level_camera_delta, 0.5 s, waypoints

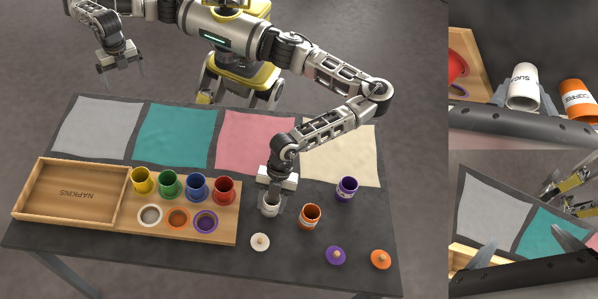R -320 831 844, 0 100 0, 87 0 49, 110. L 133 962 460, -10 93 -36, 96 0 -26, 50. Base. Camera 1003, 0 82 57, 100 0 0

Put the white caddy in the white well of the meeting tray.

L493468495500501500490 B500500500
